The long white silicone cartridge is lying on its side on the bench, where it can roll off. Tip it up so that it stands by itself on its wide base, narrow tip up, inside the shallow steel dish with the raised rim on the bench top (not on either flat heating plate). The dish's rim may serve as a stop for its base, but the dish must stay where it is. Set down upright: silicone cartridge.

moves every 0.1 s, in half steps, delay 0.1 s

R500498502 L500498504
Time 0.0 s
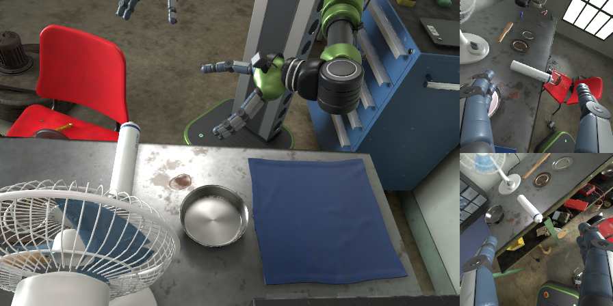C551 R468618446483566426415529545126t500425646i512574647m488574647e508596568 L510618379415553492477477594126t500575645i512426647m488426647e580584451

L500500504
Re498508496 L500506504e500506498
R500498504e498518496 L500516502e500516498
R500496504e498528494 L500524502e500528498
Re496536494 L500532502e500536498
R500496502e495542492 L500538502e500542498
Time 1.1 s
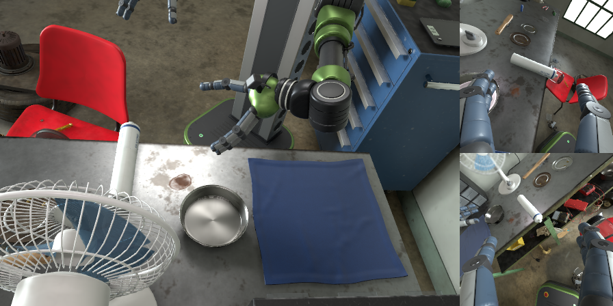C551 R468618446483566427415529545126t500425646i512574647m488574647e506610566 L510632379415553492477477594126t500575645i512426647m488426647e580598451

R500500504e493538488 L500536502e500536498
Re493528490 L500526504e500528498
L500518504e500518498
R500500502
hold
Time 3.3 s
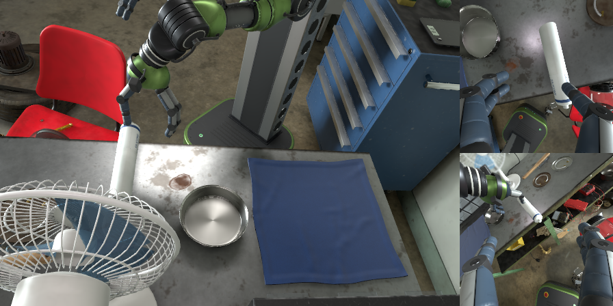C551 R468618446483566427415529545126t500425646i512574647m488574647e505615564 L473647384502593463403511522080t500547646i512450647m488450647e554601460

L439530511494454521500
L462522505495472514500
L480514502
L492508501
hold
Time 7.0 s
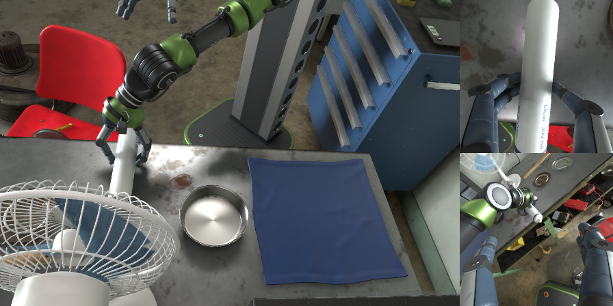C551 R468618446484566427415529545126t500425646i512574647m488574647e505615564 L462672378502592460400499494042t500529645i512470646m488471647e541590454

L502462500t500474490i500523493m500522493
L508434497498512496500t500475491
L517414491493528490500
L525410488489548481500
L531416486486562475500
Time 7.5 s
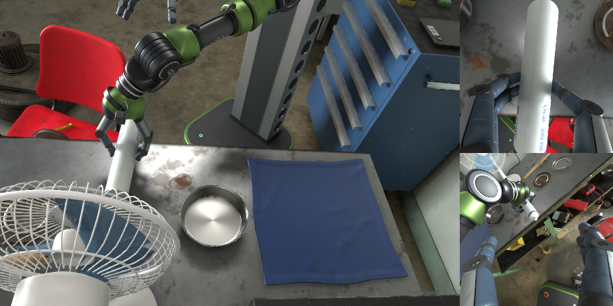C551 R468618446484566426415529545126t500425646i512574647m488574647e505615564 L464663377501591458400503503040t500528645i512470646m488472646e544593456

L533428483484570469500
L535436479483574465500
L536442477481574463500
L540446477481574461500
L546450474481572459500
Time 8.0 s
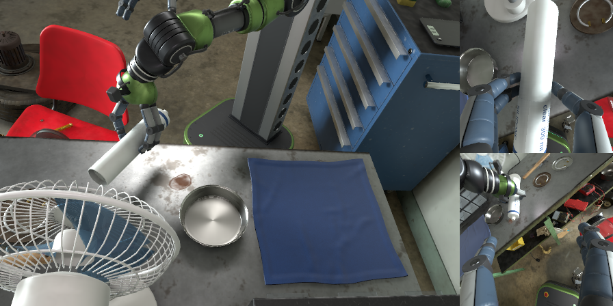C551 R468618446484566427415529545126t500425646i512574647m488574647e505615564 L471649373498585448417527549040t500528645i512470646m488472646e548595454

L548452474481570457500
L550454470479568457500
L550456470479568455500
L552460468476566454500
L554464468476564452500
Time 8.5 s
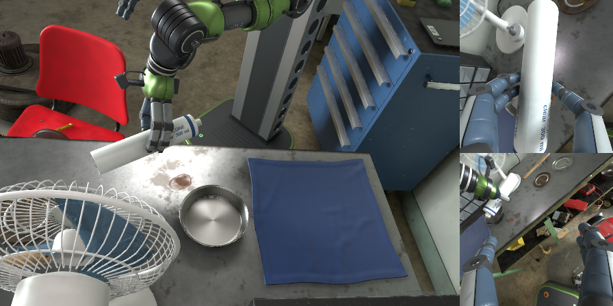C551 R468618446484566427415529545126t500425646i512574647m488574647e505615564 L482639365492577437468558575040t500528645i512470646m488472646e550594451

L556468468476562450500
L556470468476562448500
L556474470474560446500
L556476468474558444500
L554480470472556444500
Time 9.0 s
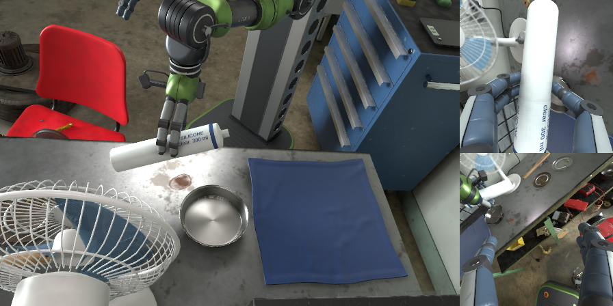C551 R468618446484566427415529545126t500425646i512574647m488574647e505615564 L492634359489569429520572566040t500528645i512470646m488472646e551594451

L554482470472556442500
L552486472472554442500
L550488472471552440500
L548492472469550438500
L546494474469548436500
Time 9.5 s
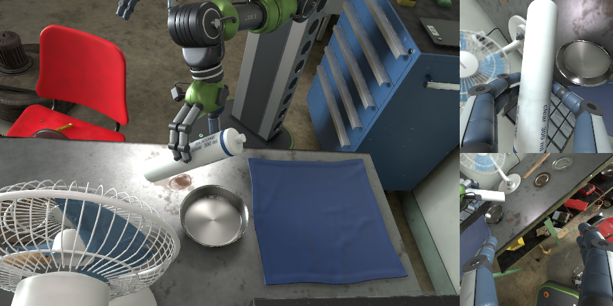C551 R468618446484566427415529545126t500425646i512574647m488574647e505615564 L503631352485560421570562534040t500528645i512470646m488472646e554598454

L542498477467548436500
L539500479467546434500
L535504481467544436500
L531504484469538440500
L525510488474532450500
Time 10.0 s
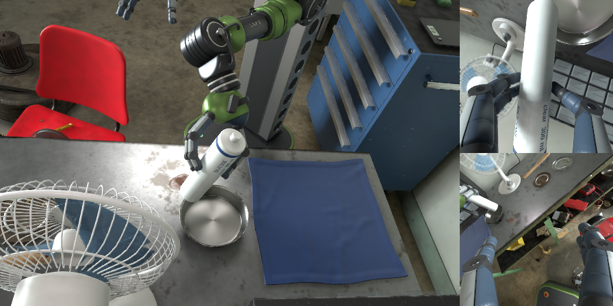C551 R468618446484566427415529545126t500425646i512574647m488574647e505615564 L511631346483549414597525495040t500528645i512470646m488472646e560603460

L521514490479524461500
L516516493486516475500
L512514497491508487500
L506508500
hold
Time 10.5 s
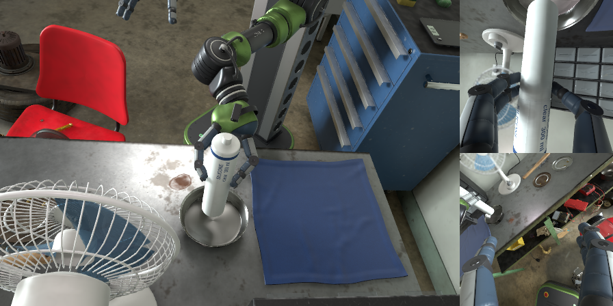C551 R468618446484566427415529545126t500425646i512574647m488574647e505615564 L515634344481543412598501479040t500528645i512470646m488472646e563606463

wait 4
L500494504
L498494504
hold
hold
hold
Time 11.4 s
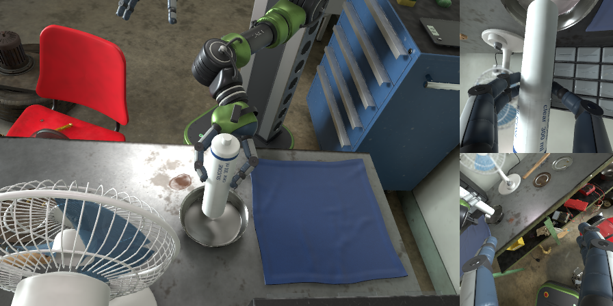C551 R468618446484566427415529545126t500425646i512574647m488574647e505615564 L515634344481542411598501479040t500528645i512470646m488472646e564606463

L502512502502500500500
L504528500
L506546498504500500500
L504552498
L504548500
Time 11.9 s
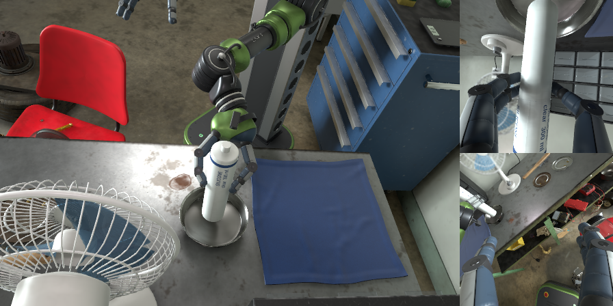C551 R468618446484566427415529545126t500425646i512574647m488574647e505615564 L515640343481544412598501479040t500528645i512470646m488472646e563605463

L502538502
L502526504
L500516504
L502508504502500500500
hold
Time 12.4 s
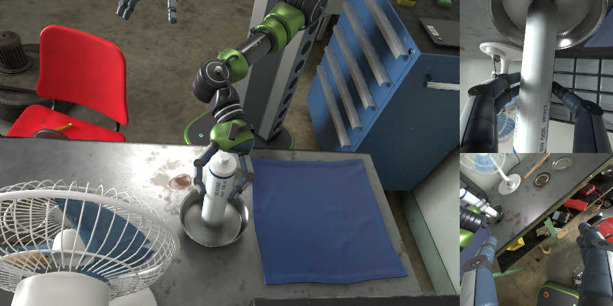C551 R468618446483566426415529545126t500425646i512574647m488574647e505615564 L515646343481543412598501479040t500528645i512470646m488472646e562605461

hold
hold
L500504502t500487497i500512498m500511498
L502500502t500499500i500500501m500500501
Lt500501500i500499500m500499500
L502498504t500502500i500497500m500498500
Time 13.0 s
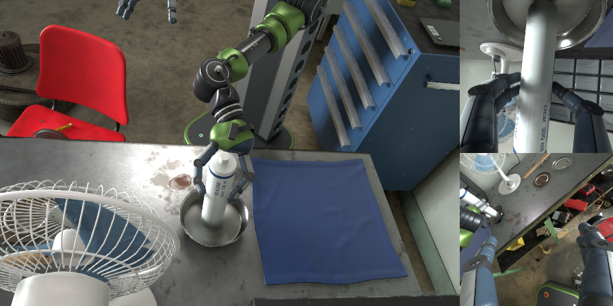C551 R468618446484566426415529545126t500425646i512574647m488574647e505615564 L515646343481544412598501479043t500530645i512469647m488471647e562604461

L502498506t500503500i500497500m500497500
L503494512t500508500i500492500m500492500
L506486526t500517500i500485500m500484500
L509478543t500516501i500486500m500484500
L515466569
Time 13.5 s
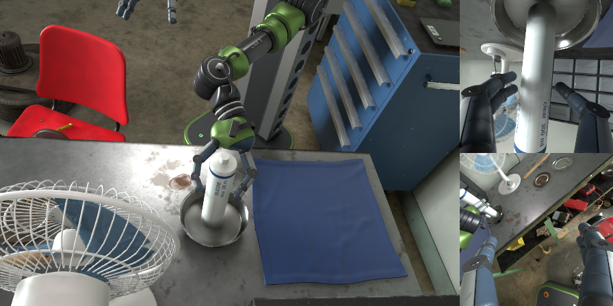C551 R468618446484566427415529545126t500425646i512574647m488574647e505615564 L516645345481545413598501479068t500543645i512458647m488459647e563605463

L521452591t500504500
L524444606
L526442610
L523450599
L518460581
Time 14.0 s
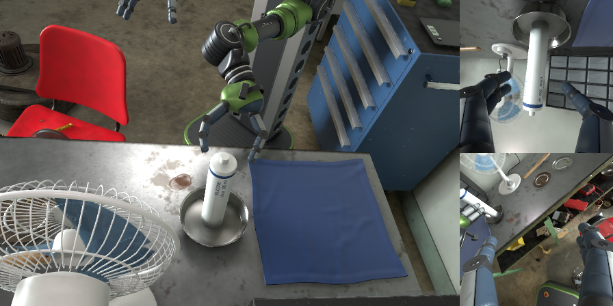C551 R468618446484566426415529545126t500425646i512574647m488574647e505615564 L520635364481545413598501479081t500549646i512452647m488451647e573612477

L512474549
L506486526
hold
hold
hold
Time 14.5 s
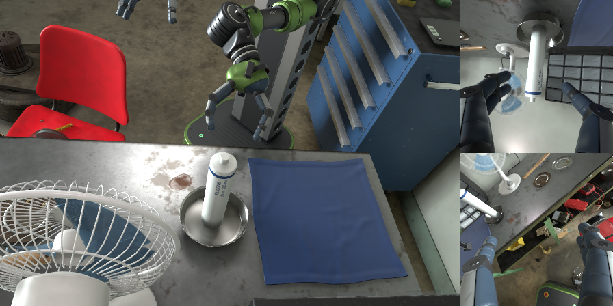C551 R468618446484566427415529545126t500425646i512574647m488574647e505615564 L522631373481545413598501479081t500550646i512452647m488451647e578614484

hold
hold
hold
hold
hold
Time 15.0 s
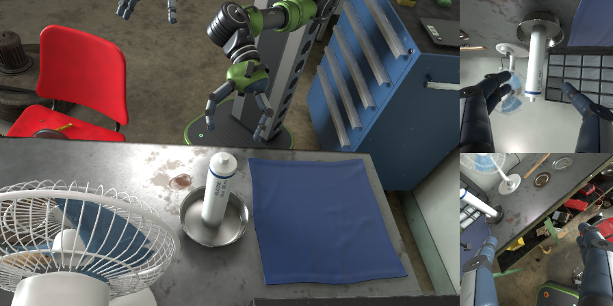C551 R468618446484566426415529545126t500425646i512574647m488574647e505615564 L522631373481545413598501479081t500550646i512452647m488451647e578614484

hold
hold
hold
hold
hold
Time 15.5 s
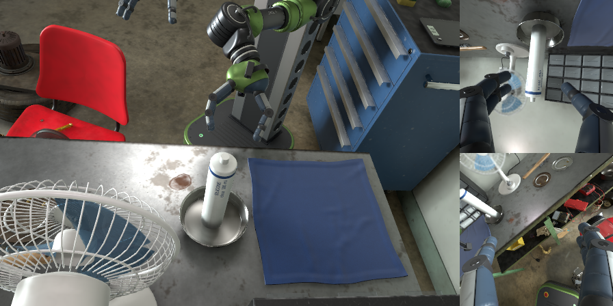C551 R468618446484566427415529545126t500425646i512574647m488574647e505615564 L522631373481545413598501479081t500550646i512452647m488451647e578614484

done
